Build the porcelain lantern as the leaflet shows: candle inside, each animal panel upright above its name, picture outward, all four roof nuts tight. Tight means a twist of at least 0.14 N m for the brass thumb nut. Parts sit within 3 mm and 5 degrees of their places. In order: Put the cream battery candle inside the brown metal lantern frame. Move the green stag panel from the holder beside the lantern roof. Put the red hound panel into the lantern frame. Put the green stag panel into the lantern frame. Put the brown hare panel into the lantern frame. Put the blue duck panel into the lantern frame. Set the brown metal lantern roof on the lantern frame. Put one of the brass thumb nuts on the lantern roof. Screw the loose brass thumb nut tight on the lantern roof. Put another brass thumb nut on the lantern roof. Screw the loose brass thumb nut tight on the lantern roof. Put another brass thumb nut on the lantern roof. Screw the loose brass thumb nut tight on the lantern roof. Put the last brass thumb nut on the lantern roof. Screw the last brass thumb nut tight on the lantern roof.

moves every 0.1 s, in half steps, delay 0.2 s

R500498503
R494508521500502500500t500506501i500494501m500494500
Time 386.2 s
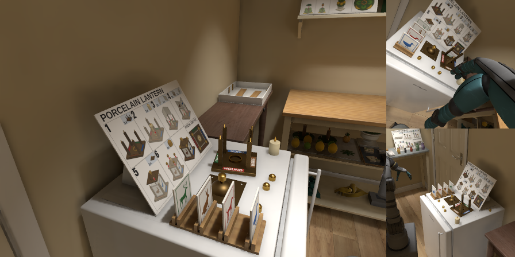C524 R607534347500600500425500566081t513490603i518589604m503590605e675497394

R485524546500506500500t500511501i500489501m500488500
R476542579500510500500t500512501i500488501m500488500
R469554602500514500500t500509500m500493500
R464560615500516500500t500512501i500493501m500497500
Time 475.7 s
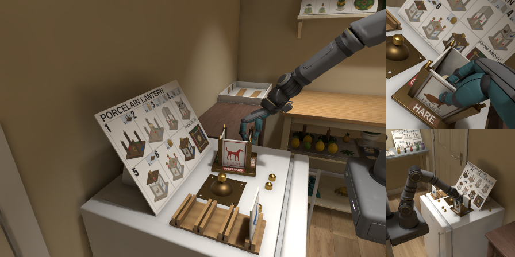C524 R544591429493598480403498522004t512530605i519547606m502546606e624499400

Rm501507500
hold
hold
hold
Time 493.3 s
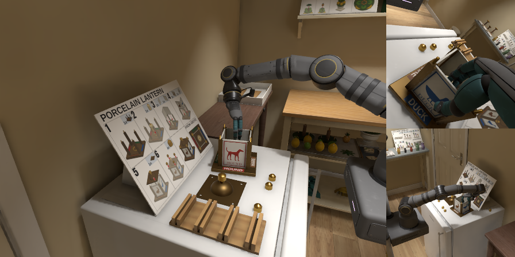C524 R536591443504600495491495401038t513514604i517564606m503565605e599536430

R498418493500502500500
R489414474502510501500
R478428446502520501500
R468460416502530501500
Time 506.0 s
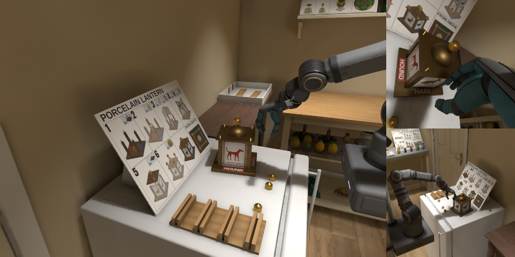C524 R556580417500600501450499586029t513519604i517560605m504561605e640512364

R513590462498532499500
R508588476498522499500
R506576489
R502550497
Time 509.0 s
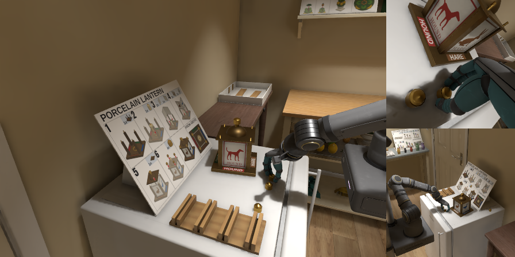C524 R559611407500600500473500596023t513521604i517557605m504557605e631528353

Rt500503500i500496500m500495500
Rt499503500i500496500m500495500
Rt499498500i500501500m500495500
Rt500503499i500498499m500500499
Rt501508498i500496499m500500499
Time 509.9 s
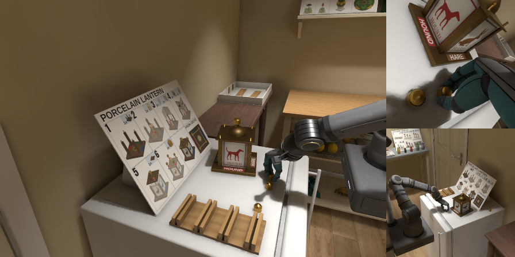C524 R559611407500600500473500596015t513525604i518553605m503552605e631528353

R496408505500496500500
R491392508500490500500
R486388512500482500500t501509498
R478396516500472500500t501510497i499494498
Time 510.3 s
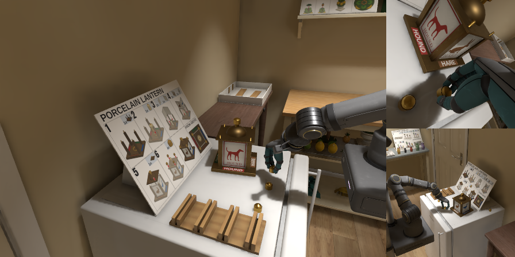C524 R558601407500600500473500596015t513524604i518553605m503551605e635524354

R469412522500464500500i499493498
R465434526500458500500m500497499
R461454528500454500500
R462468527500454500500
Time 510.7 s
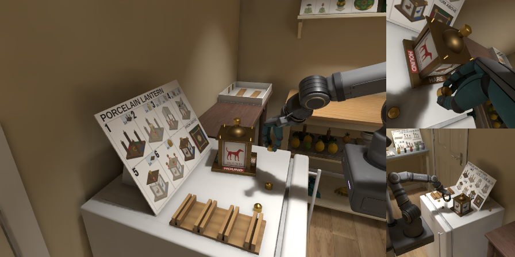C524 R554582410500600500457500590014t513525604i517553605m503551605e639514362

R461476528500454500500
R462482527500454500500
R462486527500454500500
R468494523500460500500
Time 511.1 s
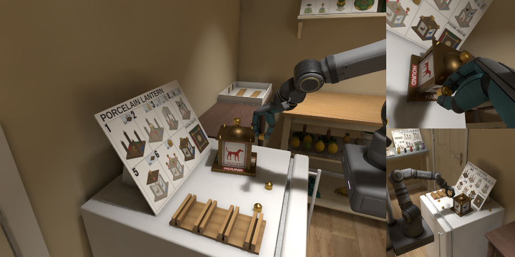C524 R549577414500600500437500578014t513525604i517553605m503551605e638508370

R476500519499466502500
R486504512499444502500
R495506506498414499500
R499504504500398500500
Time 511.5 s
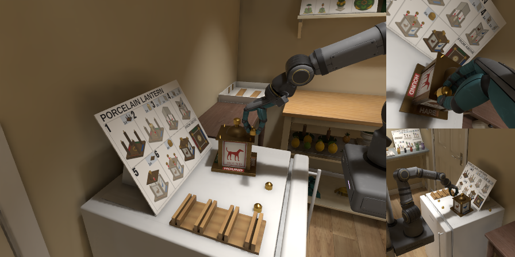C524 R543576417500600500419500558014t513525604i517553605m503551605e636501384

R501498506499404502500
R500494503500414503500
R500494500499410502500
R498498499499398502500
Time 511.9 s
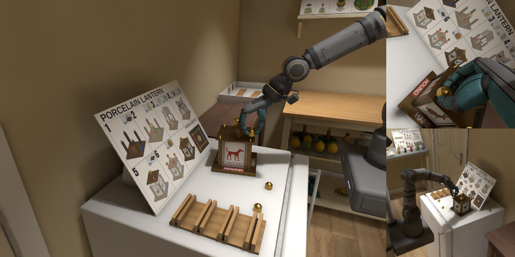C524 R543577418501600500400501508014t513525604i517553605m503551605e638496404

R497500500497384500500
R496500499497376500500e389542472
R497500500497370500500e372560474
R498500499497368500500e368574479
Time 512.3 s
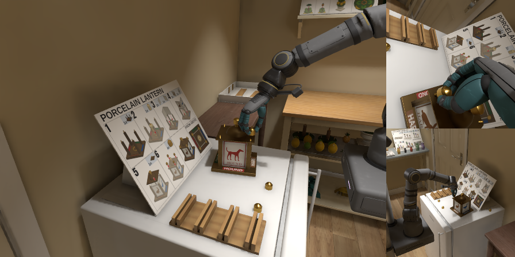C524 R543576418501600501413501451014t513525604i517553605m503551605e626500401

R500502500498366499500e374584491
R502504501498366499500
R503504500498366496500
R503504502498368496500
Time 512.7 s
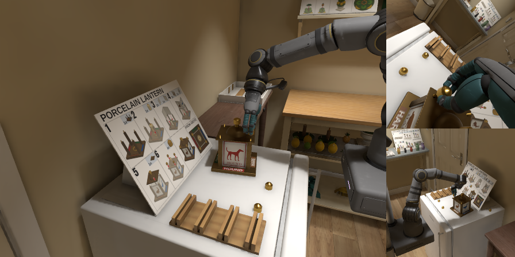C524 R542576418499600501461501408014t513525604i517553605m503551605e610509398

R502502501500388497500
R502502501498430499500
R502500501498468499500
hold
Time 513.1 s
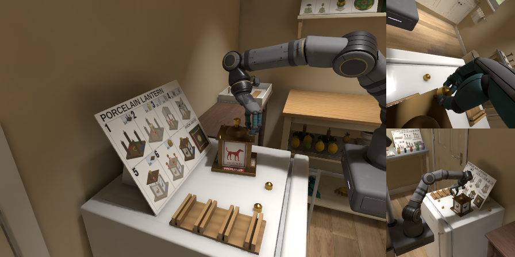C524 R542576418500600500542500409014t513525604i517553605m503551605e596523403

hold
hold
R502504501
R502510501502502501500
R500514500
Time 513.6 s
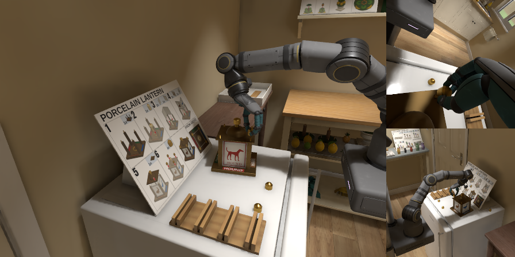C524 R542576418500600500549500413014t513525604i517553605m503551605e595523403

R500514500
R500514500500500500500
R502512501
R502512501
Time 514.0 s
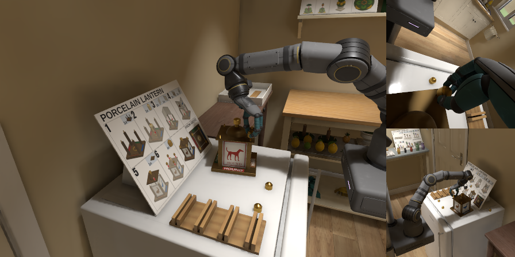C524 R542578418500600501548500412014t513525604i517553605m503551605e595524402

R500512503t500509498i500492498
hold
hold
hold
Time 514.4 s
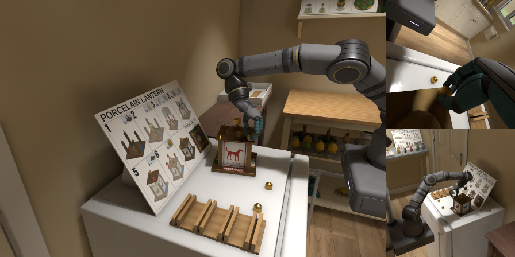C524 R542581418500600500548500412014t513525604i517553605m503551605e595524402

R500500503500524500500
R502500501500550500500
R502498501500586500500
R502498501500612500500
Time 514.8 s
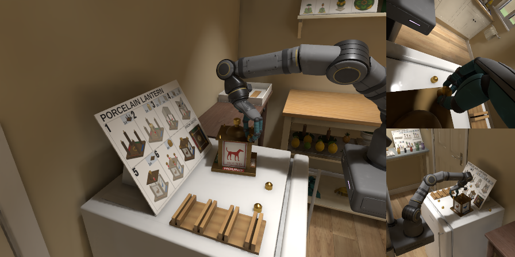C524 R542581418500600500546500411014t513525604i518553605m503551605e595524402

R502498501500630500500
R502498501499636502500e582428464
R502498501499638502500
R502498501500638500500
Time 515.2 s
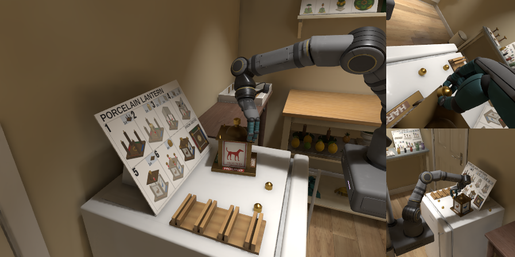C524 R542581417501600500480501402014t511525604i518552605m503551605e605513396

R500500500500638500500t503510497
R500500500500636500500
R502502501500636500500
R502500501501636498500e551532381
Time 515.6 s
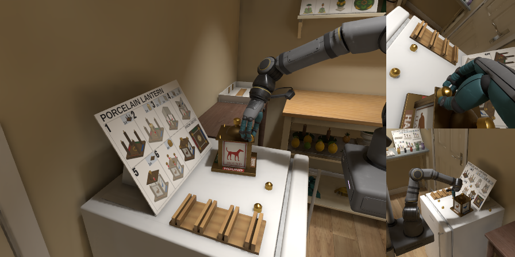C524 R542581417501600500415500447014t511525604i518552605m503551605e622504389

R500500500503636500500
R498498499503636500500t504508498
R498498499503636502500
R497498498502638501500
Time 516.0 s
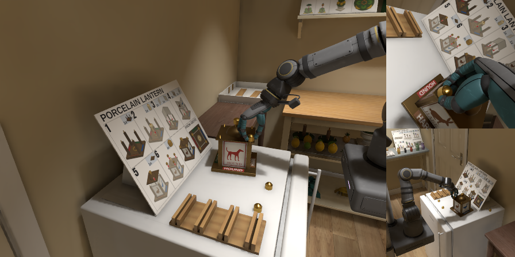C524 R542581417501600499403502523014t512526604i518553605m503552605e628513367

R498500499503638500500e451644431
R498502499502638497500e442588481
R497502500502638497500e433532523
R499500502502640497500e418506549
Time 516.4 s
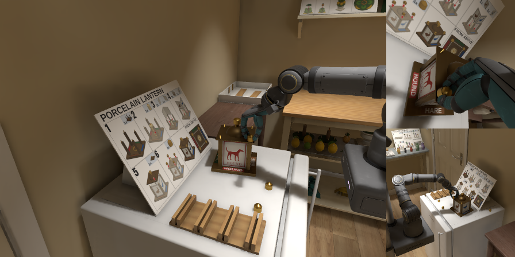C524 R542581417499600498448501586015t513525604i518553605m503552605e621537352

R499500502501640498500e409508565
R499500502501640498500e402508581
R499502502501638496500e401500603
R499500502501630496500e413492613
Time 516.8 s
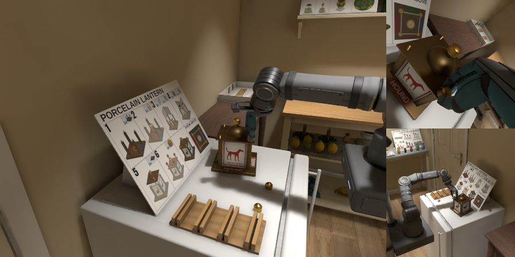C524 R542581417499600499517501599014t513525604i518553606m503552605e612537358

R499500502500592497500i499491497
R499498502500550497500
hold
hold
